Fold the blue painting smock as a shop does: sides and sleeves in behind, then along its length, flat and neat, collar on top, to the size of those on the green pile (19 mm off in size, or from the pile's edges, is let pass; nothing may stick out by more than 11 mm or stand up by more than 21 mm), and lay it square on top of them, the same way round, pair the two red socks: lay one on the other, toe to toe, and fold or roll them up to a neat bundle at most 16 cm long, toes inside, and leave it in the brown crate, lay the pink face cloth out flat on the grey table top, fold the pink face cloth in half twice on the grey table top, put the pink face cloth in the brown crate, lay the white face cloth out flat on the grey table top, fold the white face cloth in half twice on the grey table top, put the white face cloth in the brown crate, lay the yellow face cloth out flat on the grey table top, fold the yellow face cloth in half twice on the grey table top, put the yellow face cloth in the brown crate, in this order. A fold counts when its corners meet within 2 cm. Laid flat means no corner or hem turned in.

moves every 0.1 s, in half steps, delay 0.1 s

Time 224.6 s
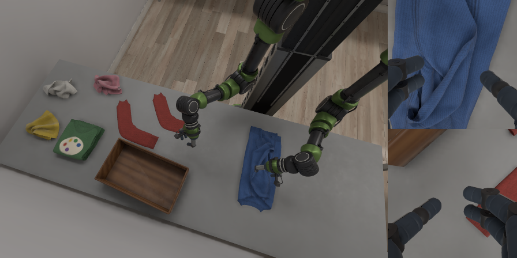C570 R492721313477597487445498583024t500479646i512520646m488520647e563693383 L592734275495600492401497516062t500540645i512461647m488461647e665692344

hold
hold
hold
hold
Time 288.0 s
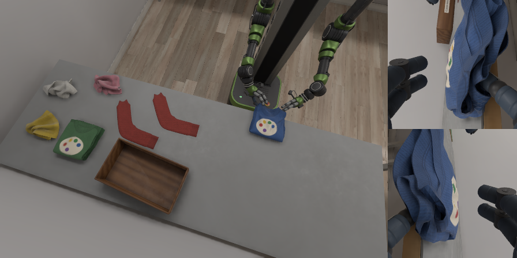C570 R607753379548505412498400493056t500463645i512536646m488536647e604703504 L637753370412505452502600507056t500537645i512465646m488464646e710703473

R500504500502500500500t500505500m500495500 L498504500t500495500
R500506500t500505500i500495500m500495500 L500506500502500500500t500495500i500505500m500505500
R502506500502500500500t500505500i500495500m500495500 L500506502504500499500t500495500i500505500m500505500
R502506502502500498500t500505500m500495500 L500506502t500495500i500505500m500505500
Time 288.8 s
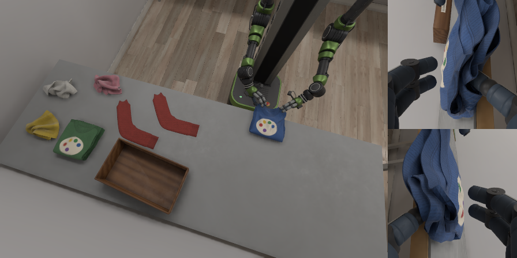C570 R607756379548507413497400490033t500475646i512525646m488524647e603703503 L637756370412507452503599510033t500526645i512476646m488476646e709703472

R500506502t500505500i500495500m500495500 L500506502t500495500i500504500m500505500
R500506502502500500500t500505500m500495500 L500508502502500500500t500495500i500504500m500505500
R502506500504500499500t500505500i500495500m500495500 L500508502504500499500t500495500i500504500m500505500
R502506502t500505500i500496500m500495500 L502506502t500495500i500504500m500505500
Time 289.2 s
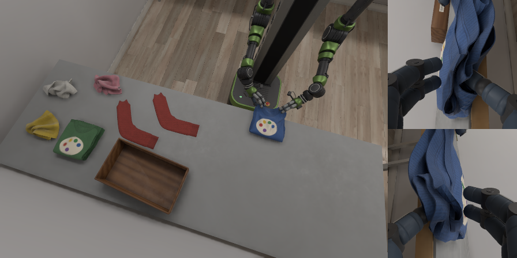C570 R607757379548508413497401489022t500480646i512520646m488519647e603703503 L637757370412508453503599511022t500520645i512481646m488481646e709703471

R502506502t500506500i500496500m500495500 L502506502t500495500i500504500m500505500
R500506502502500500500t500506500i500495500m500495500 L502506502502500498500t500495500i500504500m500505500
R500506502504500499500t500506500m500495500 L500506502504500499500t500495500i500504500m500505500
R502506502t500506500i500495500m500495500 L500506502t500495500i500505500m500505500
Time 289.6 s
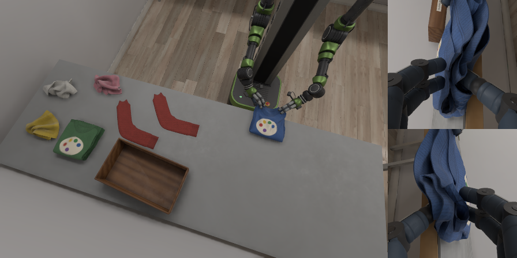C570 R607759379548510413496401487011t500486646i512515646m488514647e603703502 L637759370412510453504599513011t500514646i512485646m488487647e709703471

R502506502504500499500t500506500i500495500m500495500 Lt500495500i500505500m500505500
Rt500506499i500495500m500494499 L502504502502500498500t500494500i500505500m500505500
R500502502t500507499i500495500m500493499 L502502502504500499500t500494500i500505500m500506500
R500500502502500498500t500503499i500494500m500493499 Lt500493499i500506499m500507499
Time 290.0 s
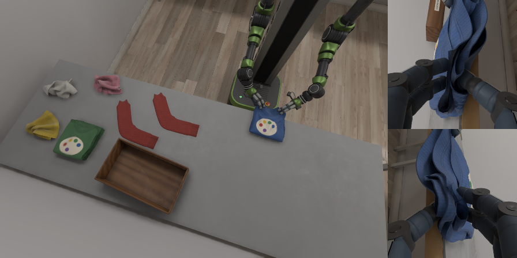C570 R607760379548511413495401485005t500489647i512512647m488511647e603703502 L637760371413512453505599515004t500511647i512489647m488490648e709703470

R500498502504500499500i500493499m500498499 Lt500498499i500507500m500508499
Ri500492499 L500498500502500498500i500507499m500506498
Ri500492499 L500498500504500499500i500508499m500504498
R502500500502500498500i500492499 Lt500494498m500504498
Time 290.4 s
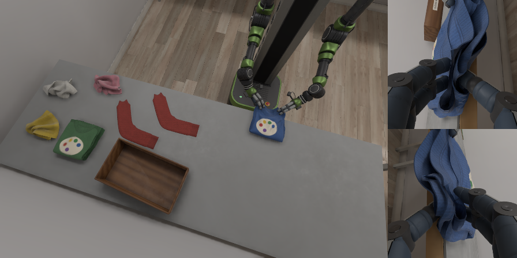C570 R607760379548513413495402483005t500488647i512509648m488511648e603703501 L637760371413513453505598517004t500513648i512492648m488492648e709703470

R500500500504500499500t500510496i500493497m500494498 Lt500484493i500510495m500511495
Rt500520490i500486492m500486494 L500498500502500500500t500475487i500517491m500519491
Rt500529484i500480488m500479490 Lt500469482i500523487m500525487
Rt500531482i500477488m500477489
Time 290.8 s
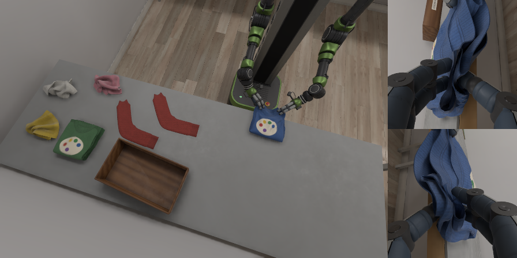C570 R607760379548514414494402481003t500489647i512507648m488510647e603703501 L637760370413514453505598519001t500511647i512493648m488493647e709703470

Ri500477488 Li500523488m500523488
R502498502
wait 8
R500488500502500500500 L502488502502500498500
R498478500504500499500 L502478500504500499500
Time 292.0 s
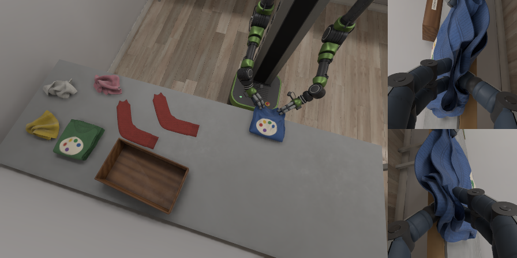C570 R607760379548515414494402480002t500489647i512507647m488509647e603703501 L637760370413514454506598520001t500511647i512493648m488494647e709703470

R498472500506500499500 L500472498507500497500
R498470500506500499500 L500470498
R500470498504500499500 L500470498506500499500
R500468498505500497500 L500468498506500499500
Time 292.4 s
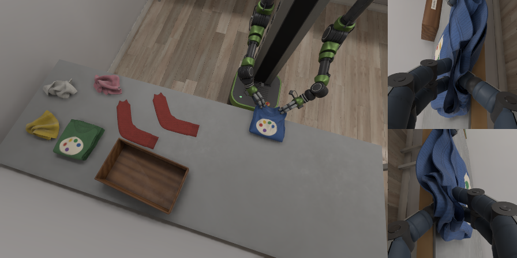C570 R607755379548517414494403477002t500489647i512507647m488509647e603703502 L637755370413517454507597523001t500511647i512493648m488494647e709703470

R499462494507500497500 L499464494509500497500
R495456491511500496500 L497456491509500497500
R494452487511500496500 L496452487511502496500
R494452487513500496500 L496452487513502496500
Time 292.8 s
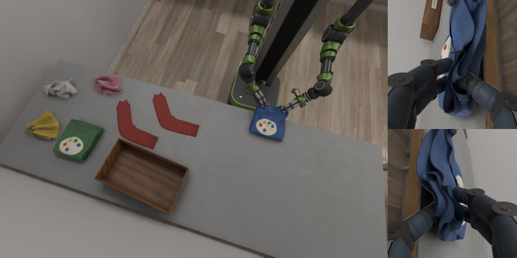C570 R607749377549521415492404472002t500489647i512507647m488509647e603703501 L637749369413521455508596528000t500510646i512493648m488494647e709703470

R496452487511498496500 L496452485513500496500
R496452487511498496500 L496452487513500496500
R494454485511500496500 L495454483511500498500
R493456481511500498500 L496456479511500498500i500522488
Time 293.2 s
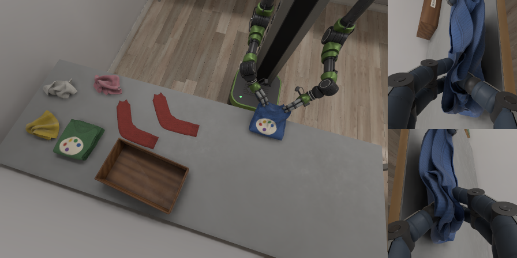C570 R606740375549526417490407465002t500489647i512507647m488509647e602703498 L636740366414526457511593536000t500509646i512493647m488494647e708703467

R492458476511500498500 L494460477511500498500
R492460474511500498500 L494460475511500498500
R492460474511500496500 L494460477511500496500
R492460476511500496500 L494458477511500496500
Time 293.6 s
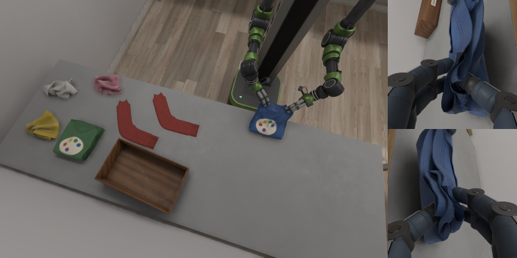C570 R604733370550531419488410459002t500489647i512507647m488509647e600703492 L635734361414531459512590542000t500509646i512493647m488494647e706703461

R492458476511500496500 L492458476511502498500
R492458476511498498500 L492460476509502497500
R491460472509498497500 L491462470509500497500
R490462466507500497500 L490464466507500497500t500473484
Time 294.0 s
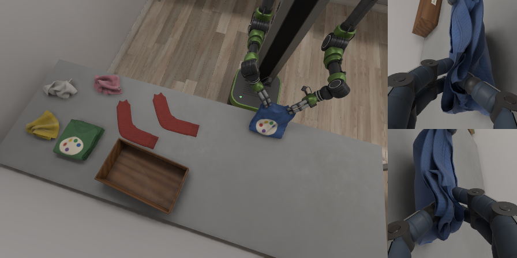C570 R603726366551535421486413453001t500489647i512507647m488509647e598702485 L633727357415535461514587547000t500509646i512493647m488494647e704702453

R488464463507500497500 L488464463506500499500
R490464462 L488462461504500499500
R490464462504500499500 L488462461504500499500
R490464464504500499500 L490464464504500499500
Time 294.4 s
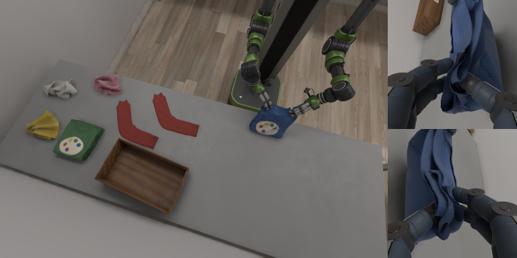C570 R601720359551537423485415449001t500489647i512507647m488509647e595700476 L631720350415537462515585551000t500509646i512493647m488494647e701701444

R489470468504500499500 L490470466504500499500
R489474470 L491476470
R491480472502500500500 L491480472502500498500
R493480472502500500500 L492480474
